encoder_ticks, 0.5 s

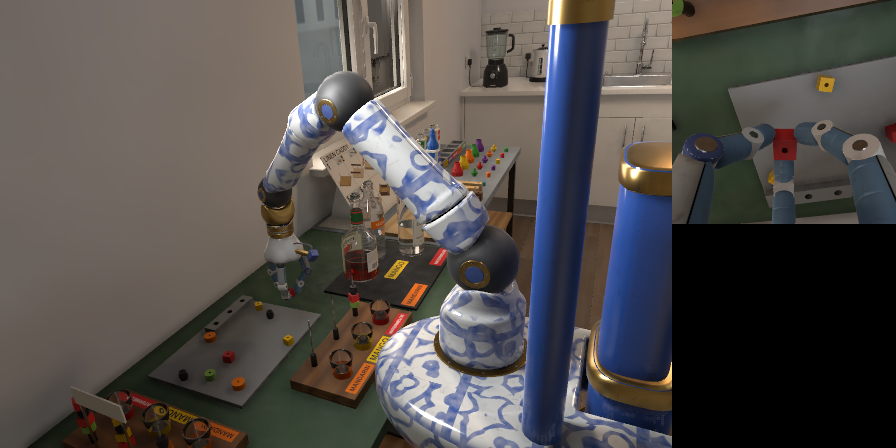R joints 0 37 -16 100 13 44 -73, 530 -94 117, 1 0 -100, 62 78 1, 20, tips 0 -17 146, 16 9 147, -15 9 146. Torso joints 535. Base. Camera -103 709 707, 48 -79 -39, -87 -48 -9
2043,2466,1871,3191,2201,2549,1215,20,0,-17,146,16,9,147,-15,9,146,535,0,0,2048

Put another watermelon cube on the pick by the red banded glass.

2134,2309,1840,3351,2162,2546,1020,5,0,-13,145,10,6,144,-10,6,144,535,0,0,2048
